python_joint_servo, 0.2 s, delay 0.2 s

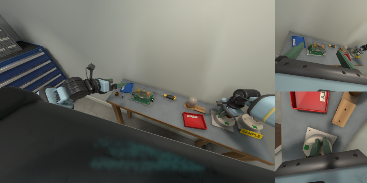R joints 77 47 -90 61 -95 71 -101, 522 -427 64, -1 0 -100, 89 45 -1, 13. L joints 8 56 -8 140 38 -52 -136, 419 246 280, 80 -39 -44, -30 -91 27, 110. Torso joints 520. Base. Camera 82 22 641, 63 19 -75, 29 -96 0
right.servo_j([1.339, 0.817, -1.566, 1.071, -1.665, 1.246, -1.764])
right.gripper.move(0.013)
left.servo_j([0.146, 0.983, -0.147, 2.448, 0.659, -0.914, -2.376])
left.gripper.move(0.110)
torso.move(0.520)
base.move(0.000, 0.000, 0.000)

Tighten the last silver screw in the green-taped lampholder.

right.servo_j([1.339, 0.824, -1.568, 1.081, -1.663, 1.244, -2.082])
